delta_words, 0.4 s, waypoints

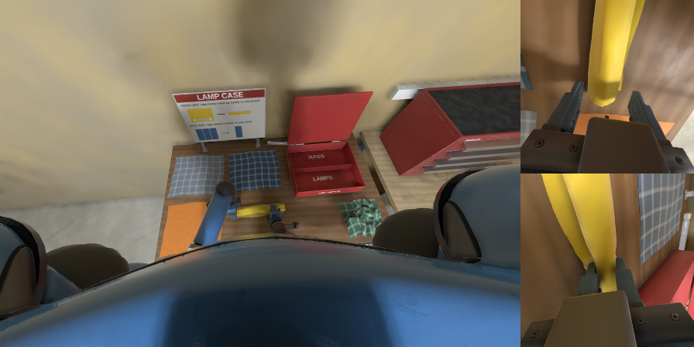R 67 890 246, -7 70 71, -7 -71 70, 24. L -132 867 233, 3 99 -11, 10 -11 -99, 64. Base. Head -6 63. Camera 920, 0 89 46, 100 0 0

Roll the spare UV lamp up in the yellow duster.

R right 0 tipaway 0 close 8 L down 2 away 7 tipnear 18 tipright 1 B500500500
